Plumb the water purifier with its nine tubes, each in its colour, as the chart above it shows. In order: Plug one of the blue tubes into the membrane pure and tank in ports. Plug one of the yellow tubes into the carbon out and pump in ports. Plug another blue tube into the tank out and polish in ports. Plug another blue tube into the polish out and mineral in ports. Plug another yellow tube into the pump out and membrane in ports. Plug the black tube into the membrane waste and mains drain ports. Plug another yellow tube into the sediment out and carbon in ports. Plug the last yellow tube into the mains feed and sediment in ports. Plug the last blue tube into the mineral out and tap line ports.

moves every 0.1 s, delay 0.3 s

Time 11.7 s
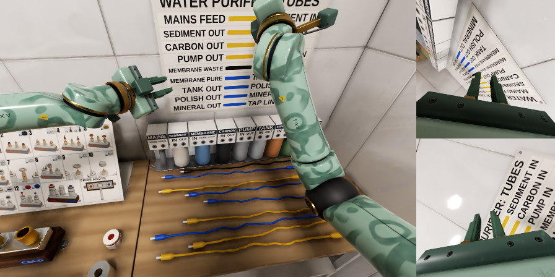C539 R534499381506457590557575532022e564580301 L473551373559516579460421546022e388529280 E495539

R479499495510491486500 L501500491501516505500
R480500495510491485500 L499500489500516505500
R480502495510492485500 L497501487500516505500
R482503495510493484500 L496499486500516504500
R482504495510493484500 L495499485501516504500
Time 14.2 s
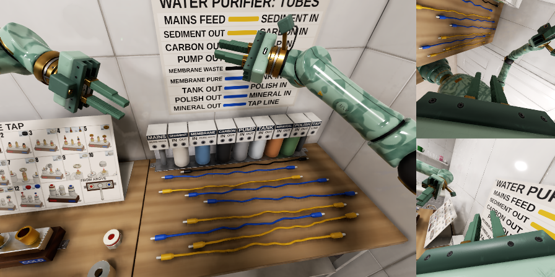C539 R505528373406495534530441575022e598557300 L456550333582551474554416505022e388521278 E495539

R507522488496496481500 L498507489507514507500
R507522486495497482500 L498508490507513507500
R508521485493498482500 L498508491507513507500
R509521483493498482500 L498508493507513508500
R513521482493499481500 L498509494506513509500
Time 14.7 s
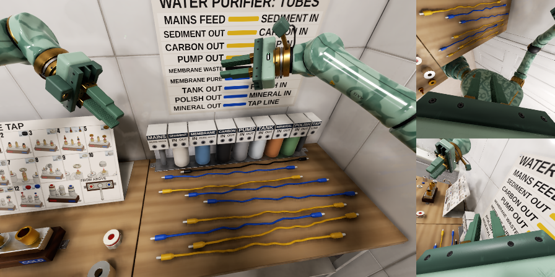C539 R508540368408528527504439579022e603548299 L454553327567564463562424480022e391518279 E495539

R514521483493500483500 L498509496506512508500
R510513489495500489500 L499506497504508505500
hold
hold
hold
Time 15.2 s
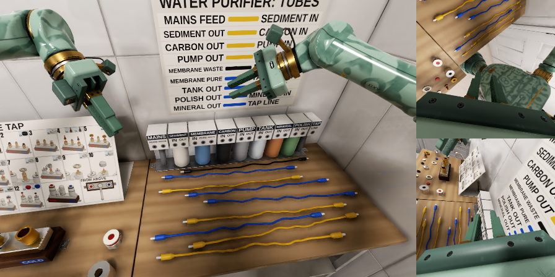C539 R514551361420556522487449585022e606540297 L453558325550576458564435459022e395514281 E495539

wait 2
R499499499 L500499499
R499499498
L500499499
hold
L500499499
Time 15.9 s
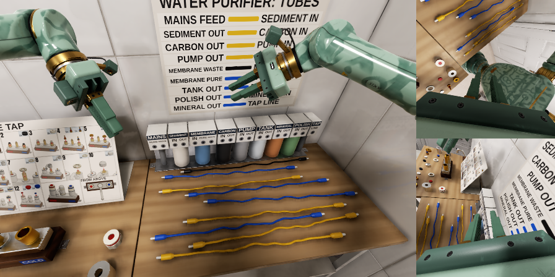C539 R514551360421557521487450585022e606540297 L453558324550576458564435459022e396514281 E495539

hold
R505504495499500496500 L499502499502503502500
R514513487496501489500 L498506498504508505500
R523519481495502484500 L498508499506511508500
R529521478494503482500 L498509500507512508500
R533522477494503481500 L497510501507513508500e513490504
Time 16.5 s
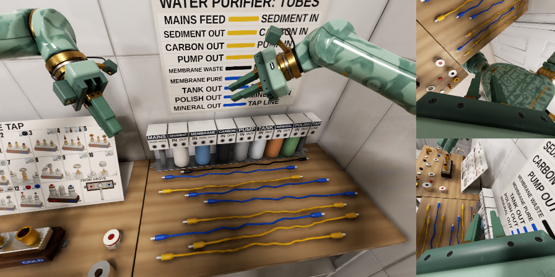C539 R515552359423560521485451586022e607539296 L453558324547578458564437456022e397513282 E495539

R538523475495503480500 L495510503507513509500
R543522473495502481500 L495508505507512509500
R546521471495502481500 L496508506507512508500
R546520471496501482500 L496507506507512508500
R542517472497500484500 L496506507507511507500
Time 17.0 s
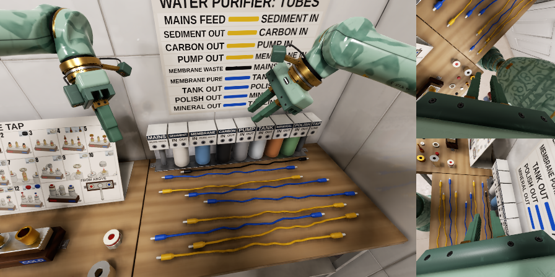C539 R532564348448583519476465591022e615533288 L451563325526588460560453436022e403509284 E495539

R535513476497499487500 L496505507506509506500
R526509482497499491500 L497504505504507504500
R515506489498499494500 L498502503502504503500
R506502495
hold
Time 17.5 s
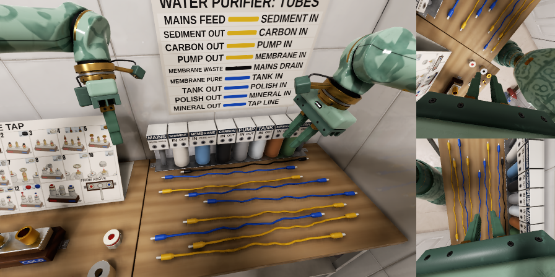C539 R553573335472595515470477592022e623533279 L449567329508594467551468420022e408507285 E495539

hold
L500499500
hold
hold
R500502500 L500502499
R500509500e501509501 L500509500e495513503
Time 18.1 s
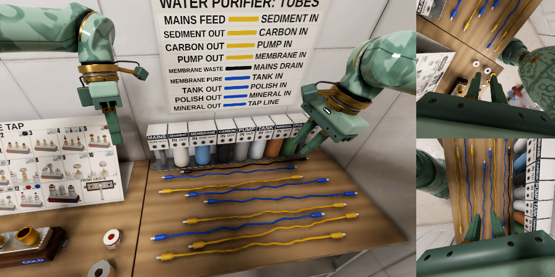C539 R556574333476596514469479593022e624533278 L449567330505594467550469419022e409507286 E495539

R500518500e502518503 L500518500e492524506
R500526500e502527504 L499527501e490532507
R500527501499500500500e503530505 L500527501e490532507
R500525500e502530505 L500525500e491531507
R500522499e502528504 L500522499e492529506
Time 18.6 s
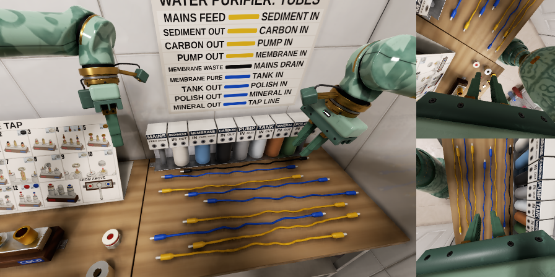C539 R556575332476596514469479593022e625535278 L449568328505594467550469419022e406511286 E495539

R500521498e503527504 L500520499e491528506
R499517498e503526504 L500517498e491526505
R500509499501500500500e502519503 L500509498e493519503
R500501499e501508501 L500501498
hold
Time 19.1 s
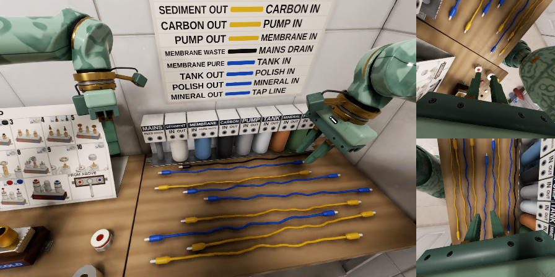C539 R557575326476596513469480593022e626537274 L449568322505594468550469419022e401513283 E495539

hold
L500501499500501500500
hold
R504503504500502498500 L502504503502502501500
R512508513500504494500 L505510509504504503500
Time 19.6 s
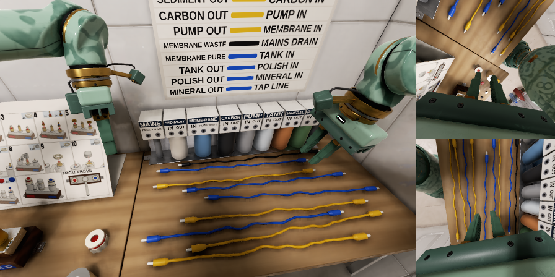C539 R557573324476596514469479592022e627536273 L449566321505594468550469419022e401512282 E495539

R520514524500506490500 L509519517507508505500
R527520532500507486500 L512526523510511507500
R531524536500509484500 L513530526512512508500
R532525538499509483500 L513532528513512507500
R531527538499509482500 L513534529513513507500
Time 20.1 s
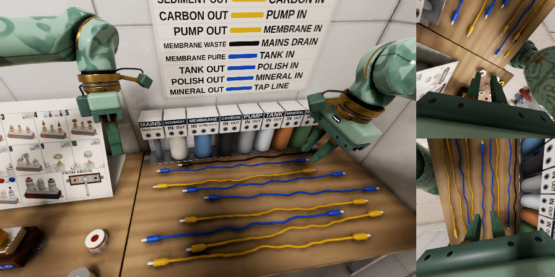C539 R563577331486598515473482594022e624536277 L452572325498597474544478413022e406513286 E495539

R530530537499508482500 L513536530513513506500
R528533536499508483500 L513538531513512505500
R525536534499507484500 L511541530513511504500
R520535530500506486500 L508540527512510504500
R514533523500504489500 L505535523510508503500
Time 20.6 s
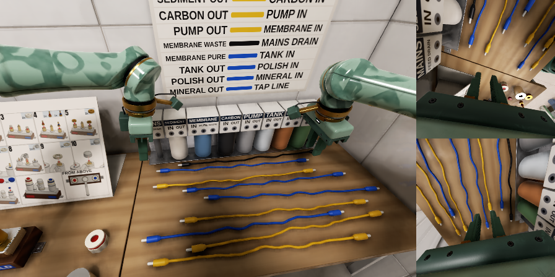C539 R578591351518598512484491598022e613539289 L459589340482598498524502403022e418521293 E495539

R508526515500503492500 L502527517507505501500
R503518508500501495500 L501518510504503500500
R500510504501500497500 L499510505503502500500
R500504502501500499500 L500505501
R500502500 L500502500
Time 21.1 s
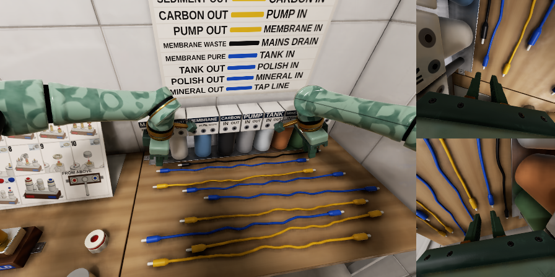C539 R585608364537593507492496600022e602546297 L462607352478596516510518402022e423531297 E495539

hold
L500499500
hold
hold
R497504502 L502505500
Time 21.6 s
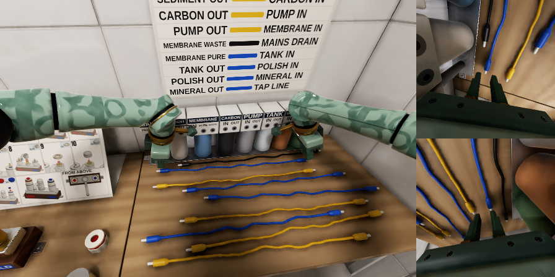C539 R585610364538592507491496600022e601547298 L462609353479596518509520402022e423532297 E495539

R495510505501499500500 L505511501
R496516507501498500500 L505519503500499500500
R498518507500498500500 L503522503
R500517505 L500521503
R501513503 L499518502
R503509501501499500500 L498512501
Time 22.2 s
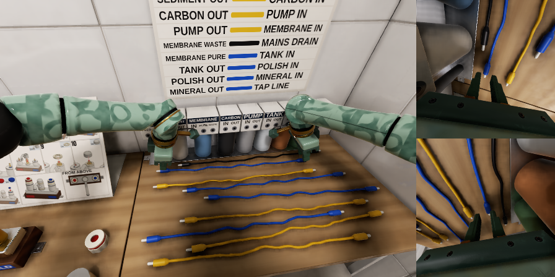C539 R584615367538592508490495599022e598551299 L463615354478596517509520402022e426537298 E495539

R503505500 L499507501
hold
R500501500 L500501500
hold
L499502500
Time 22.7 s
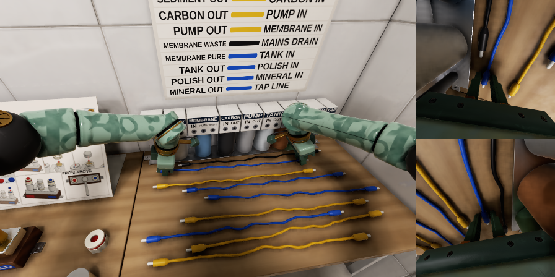C539 R585620368538592509489495599022e597553300 L463622355478596517509520402022e427541298 E495539

hold
R500501500500500500478 L500502500500500500478
hold
L499501500
R500501500
hold
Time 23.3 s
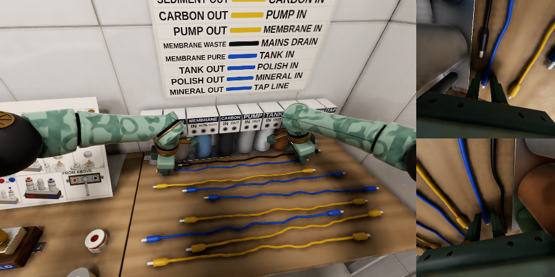C539 R585621368538592509489495599013e596554300 L463622355479596517510520402014e427541299 E495539

hold
R500489493 L501489494
R500476487500499500500 L502476487500501500500
R499462482500496500500 L505460482500505500500
R497456479499492500500 L508454479500508500500
R495458482499487500500 L510457482500513500500
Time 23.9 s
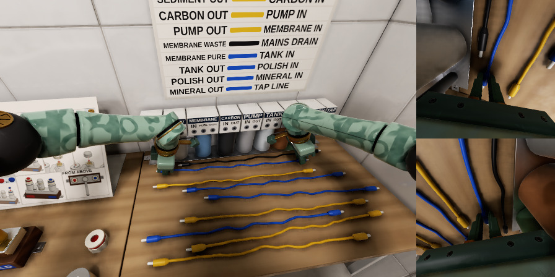C539 R585618366538592509488495599013e600551298 L463620353479596518509520402014e425537297 E495539

R494465486499483500500 L511464485500516501500
R493471488498481500500 L511470488500518500500
R493474489498481500500 L511474489500519500500
R492476491499481500500 L510476490500519500500
R493478492500481500500 L511478491500518500500
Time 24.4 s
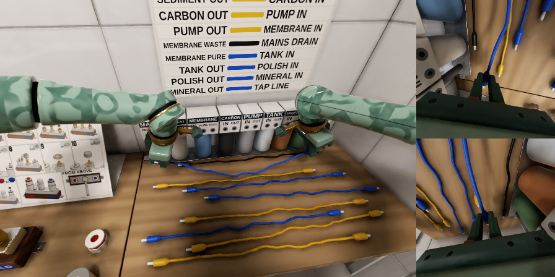C539 R583599358536592517467495594013e610542291 L468600345482596523489521403014e419523294 E495539

R492480492499481500500 L512479493501518500500
R490480493499481500500 L513481494501518500500
R488482495499481500500 L514482495500518499500
R486484496499480500500 L515484496500519499500
R485486498500480500500 L516486499501519499500
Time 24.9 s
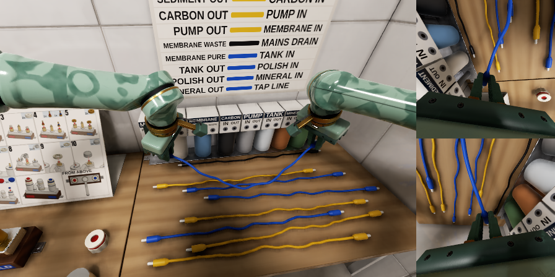C539 R579587354529592527437497578013e616539287 L473588341491596528457522412014e417516291 E495539

R484487499500481500500 L518488501501518500500
R482489501500481500500 L520489503500518500500
R479491502499481500500 L521491504500519499500
R477493504500481500500 L522493506501519499500
R476495505500481500500 L523496508501518499500
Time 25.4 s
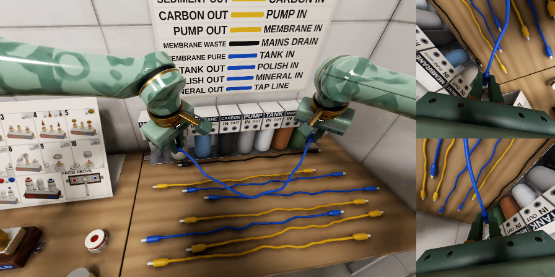C539 R572580352519592535414498551013e616538286 L482581340501595530431522431014e419514291 E495539

R477498507500481500500 L522499511500518499500
R478502510500481500500 L521503513500519499500
R480509514500481500500 L517509516501519499500
R482515516500481500500 L514515518501518499500
R486519518501484500500 L510519519501515499500
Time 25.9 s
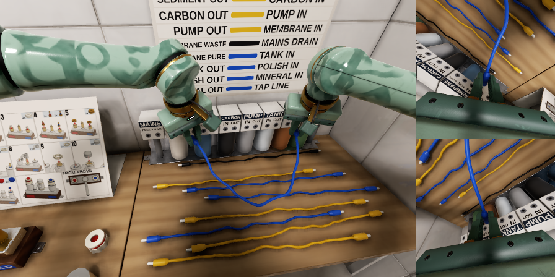C539 R560577355507592538402499519013e612540290 L493579345512595527412523458014e425517294 E495539

R490520517501487500500 L506521518501512499500
R494517513501491500500 L502517514501509500500
R497512508501494500500 L500511509500505500500
R500506504 L500505504500503500500
R500502501 L500502501
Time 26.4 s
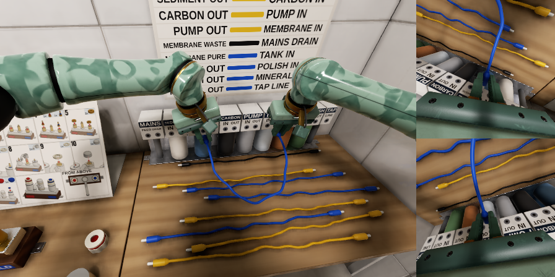C539 R552586364496592538400500490013e607547294 L499588354521595523404525484014e431526297 E495539

R500500500
hold
hold
hold
hold
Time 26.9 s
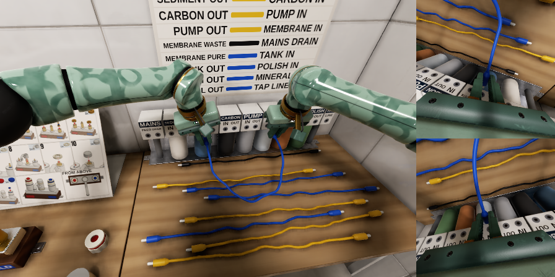C539 R552589366495592539401500487013e607548294 L499590356521595522404525487014e432528298 E495539

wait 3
R499498506499499500500 L498500509
R499497512497498499500 L496501517499500501500
R498498514 L496501519
R498499512 L498500514500500500500
R498499512502500500500 L498499512
R498499513 L498499513502500500500
R498499513 L498500515
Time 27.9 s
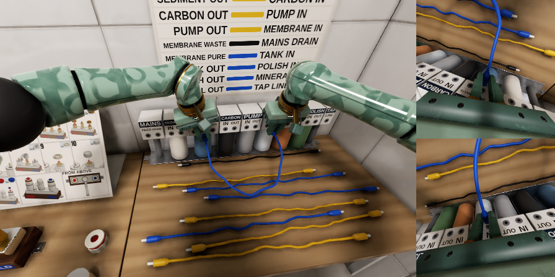C539 R551588370495593535401501485013e602548297 L498590362521596521404524487014e437530298 E495539

R498499513 L498500513
L498500512
R499500508503500501500
R500499502503500501500 L500500503
R501499497 L500500499502500500500
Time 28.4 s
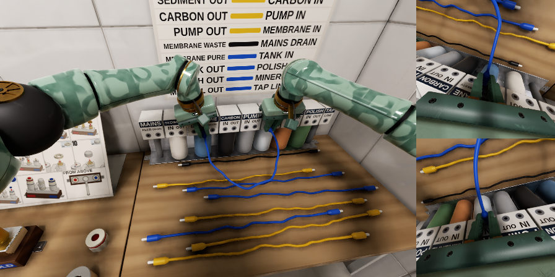C539 R550588375495594535401501485013e598548300 L497590367521596521404524487014e441532300 E495539

R501499497501500500500 L500500498
R500499497
hold
hold
R500498498500500500510 L500500499500500500510
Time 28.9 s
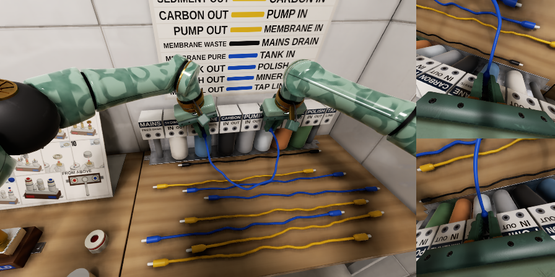C539 R550588374495593537401500485013e600548298 L498590366521595522404524488014e439531299 E495539

R500498498500500500508 L500500498500500500508
R500499498 L500499498
hold
R501493496499501500500 L498492498
R502480492 L495480494500499500500
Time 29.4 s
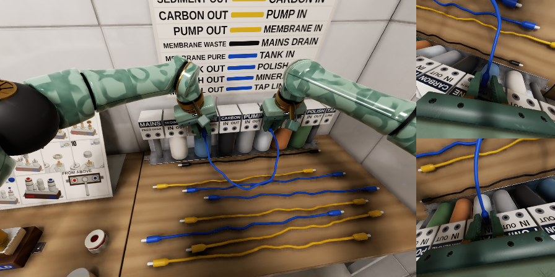C539 R550588374495593537401500485021e601548298 L498591366521595522404524488022e439531299 E495539

R505470486499505500500 L491470489500494501500
R509467482498511500500 L488467485500488502500
R513474483496516500500 L487473484499484503500
R516484487495519500500 L486483486498482503500
R518493490494520500500 L485492487498481503500
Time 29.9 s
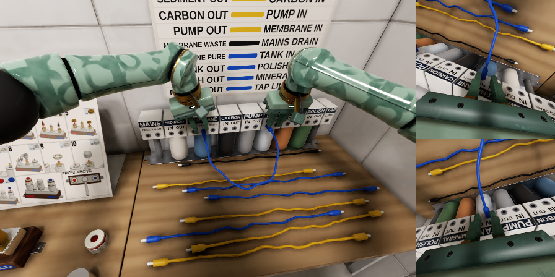C539 R553578369498593536400500493021e603543297 L494580362518595524405523480022e434523297 E495539

R519496491495519501500 L484496488499481503500
R520498491495519501500 L484498487499482502500
R520499491495519501500 L483498487498482502500
R520499492495519501500 L483499487497482502500
R520500493496519501500 L483499488498481503500
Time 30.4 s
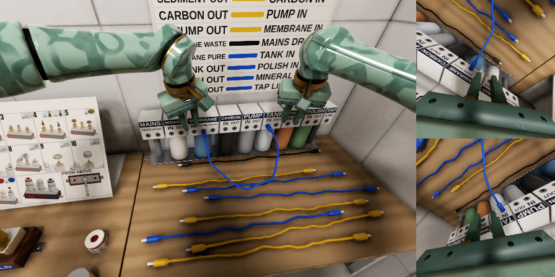C539 R562574364507596527404500526021e606536295 L486575356505596526416518449022e429515294 E495539

R520500493496519502500 L483500487498482503500
R520501492496519502500 L483500487498482502500
R520501493496519503500 L483500488497482502500
R519502493496519503500 L483502487497482502500
R519505494496519503500 L484505487497482502500
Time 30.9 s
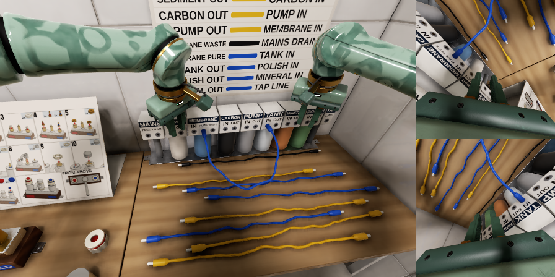C539 R573574360512598516418500558021e608533292 L477575349493597523437513424022e425511292 E495539

R518508494497518503500 L485508488497482501500
R517512494498518503500 L485512489497481501500
R517516494498519503500 L486516489497482501500
R515521496497519504500 L487521490497482501500
R513527496498519504500 L488527491497482501500
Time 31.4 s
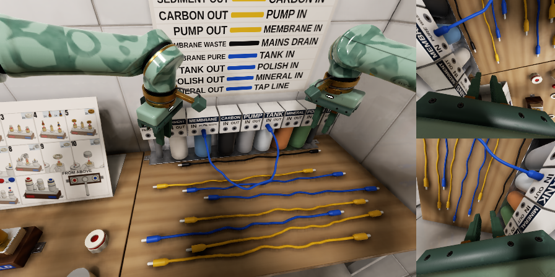C539 R582578357510599507442500581021e612533289 L469579343485598514465508407022e422511291 E495539

R511534497498519504500 L489535493497482501500
R510542498499518503500 L491543494497482500500
R508544499499516503500 L493545496498484500500
R504540500500513503500 L496542497498487500500
R502530500500509502500 L498532498499492500500
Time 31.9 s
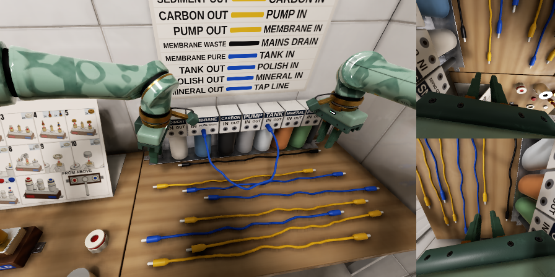C539 R589594356504600501473500596021e615540288 L463595339480598503497502400022e420520294 E495539

R501520500501505501500 L499521499499495500500
R500511500 L500511500
R500504500500501500500 L501505499500499500500
L500501499
hold
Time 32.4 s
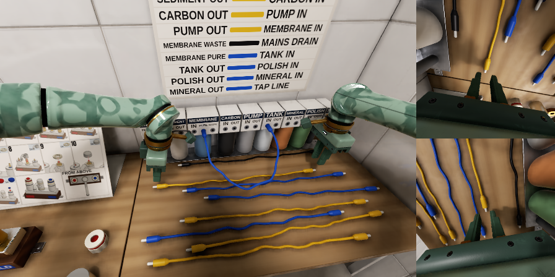C539 R590609356500600500487500599021e615546287 L462610339480598497512500401022e421529296 E495539

hold
R500500499
hold
R498502499 L501502500
R494506498501499500500 L504507500
R491513498 L505514500
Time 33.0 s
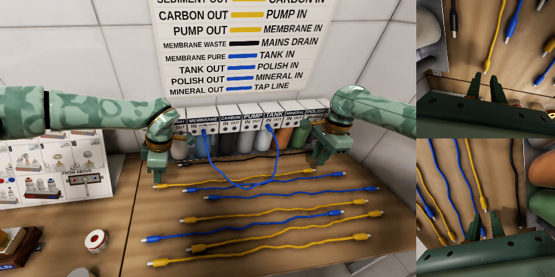C539 R590609356500600499488501599021e615546288 L462611338480598497512500401022e421530296 E495539

R490519498500499500500 L504520500500499500500
R492522498 L502522500
R495520498500499500500 L500519500
R498515499 L499514499
R499509499 L499509499
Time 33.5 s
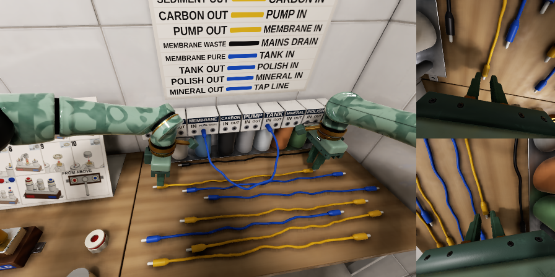C539 R586616355500600500486500599021e613550289 L464617339480598497513500401022e424535298 E495539

R500505499 L499505500
hold
L500501499
R500501500
R500501500500500500479 L500501499500500500479
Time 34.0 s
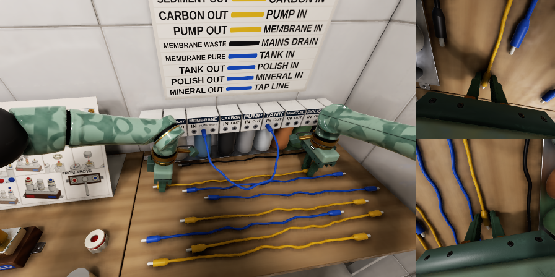C539 R585622355500600500486500599021e613552289 L463623339480598497513500401022e424538298 E495539

hold
hold
hold
hold
hold
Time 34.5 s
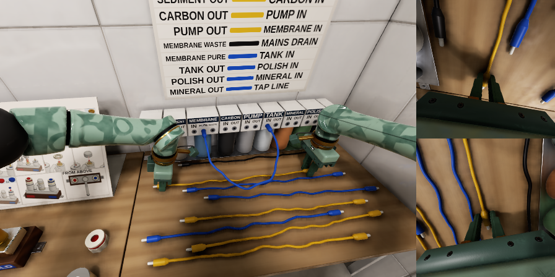C539 R585622356500600500486500599021e613552289 L463623339480598497513500401013e424538298 E495539

hold
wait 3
R499488498500498500500e503491499 L500491499500501500500
R498474495500495500500 L501479498501503500500
R498459487500492501500 L503466493501505500500
R497455476499488501500 L505461487501507500500
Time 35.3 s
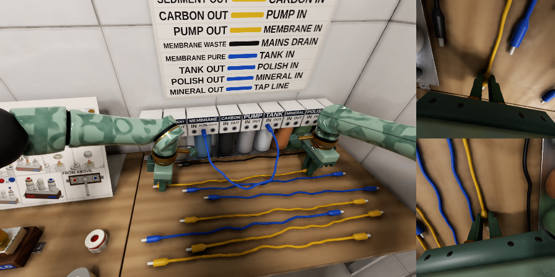C539 R585622355500600500485500599014e613551289 L463623339480598497513500401013e424537298 E495539

R499460464499485500500 L506463481501508500500
R500469456499482500500 L506469476500509500500
R501477450499481501500 L507476471500510500500
R500482449498481501500 L507481467501511500500
R495481453498481500500 L508485463501512500500
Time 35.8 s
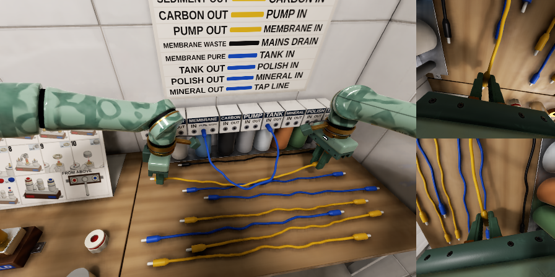C539 R585602344501600501466499594014e623542278 L466606333480598502501502400013e419524294 E495539

R489476460499481500500 L509487461501513500500
R481470470499481501500 L510486464501514500500
R475465480499481501500 L512483468501514500500
R468465493499480500500 L514480475501513500500
R463468505499480500500 L515478482500512500500
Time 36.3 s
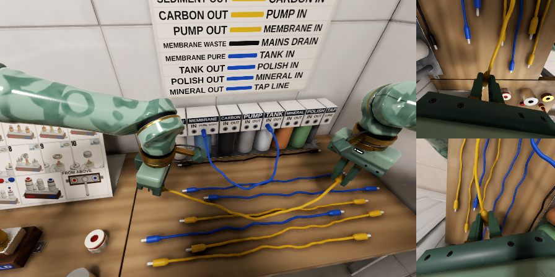C539 R583591321500600501436499577014e631539265 L470597315482598509480505402013e415516291 E495539

R460476517499481500500 L515477490500512499500
R460483525500481501500 L515477497501511499500
R460490531500481501500 L515479504501510499500
R462495536501481501500 L516481511501511499500
R462501540501481500500 L516485518501512499500
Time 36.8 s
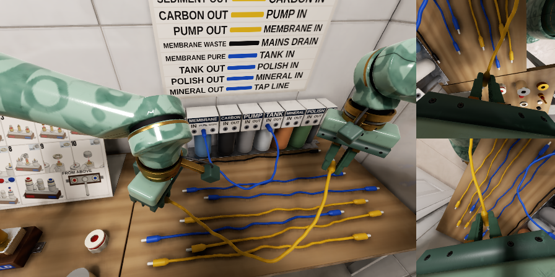C539 R565576322501600500414501551014e621532280 L477586306485598514458506409013e418508288 E495539

R463505541502481500500 L517488525502514499500
R466509540502482501500 L519492533502516499500
R471512538502484501500 L520494540502518499500
R477515534501485500500 L521497545502519498500
R482517530501487500500 L520500548503519498500
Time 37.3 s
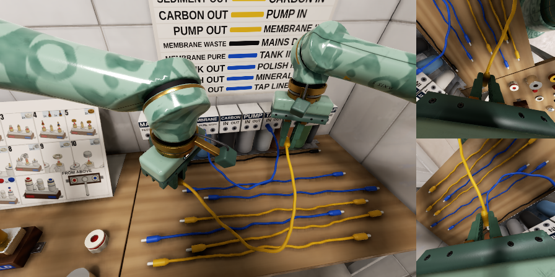C539 R545575341501600499402501519014e600534298 L486578314490598519439509421013e424505289 E495539

R487518526502489500500 L519502549503519498500
R491518522502490501500 L519503549502519498500
R494517517501492500500 L517504544502516498500
R497515513501495500500 L514504537502513498500
R499510508501497500500 L509503526502509498500
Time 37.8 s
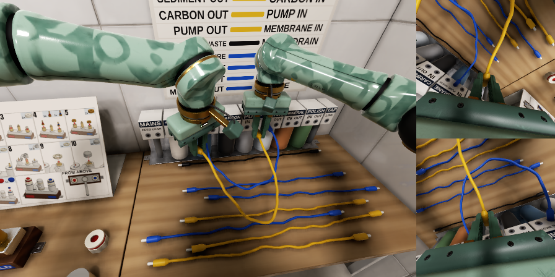C539 R535583357500600500400500495014e584541305 L496578338499597523417512446013e434512293 E495539

R500505504501498500500 L505501516501506499500
R500503502 L503500507
L501500502
hold
L500500500
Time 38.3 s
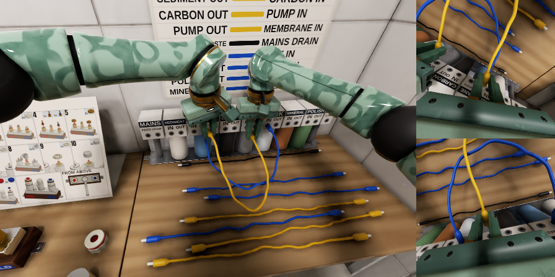C539 R533589362500600500401500487014e580544307 L501579353506597524408515463013e441518296 E495539

hold
hold
hold
hold
hold
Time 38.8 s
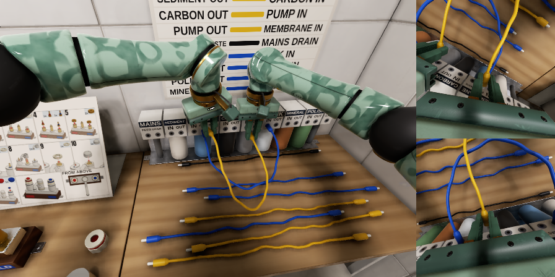C539 R533589362500600500401500487014e580544307 L502580354506597524408515463013e442518296 E495539

hold
R500499505499499500500
R499499512498499499500
R498499514
R498499513
R498499512
R498499513501500500500
R498499514503500500500
